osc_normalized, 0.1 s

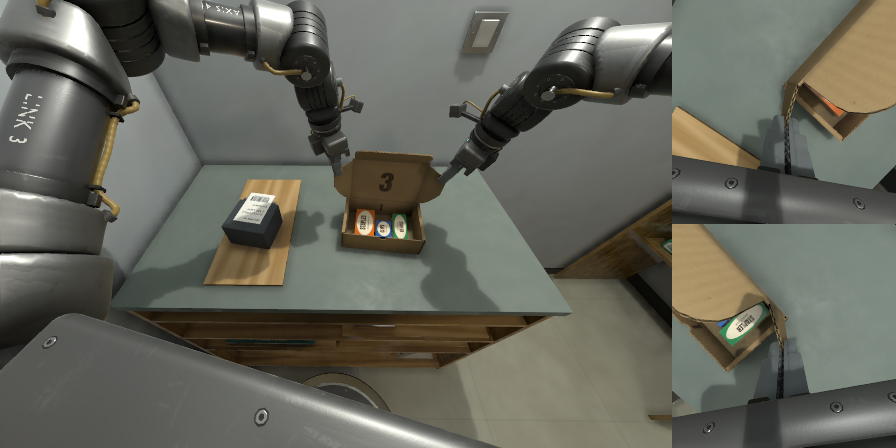R 635 -135 180, 16 29 -94, 92 -39 4, 3. L 601 136 181, 17 -15 -97, -80 -60 -4, 2. Base. Head 14 49. Camera 123 19 532, 63 16 -76, 25 -97 0

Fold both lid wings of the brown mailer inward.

[-0.050, 0.045, -0.009, 0.000, 0.011, -0.335, 0.95, -0.038, -0.046, -0.009, -0.019, -0.003, 0.336, 0.95, 0.000, 0.000, 0.000, 0.000, 0.000]
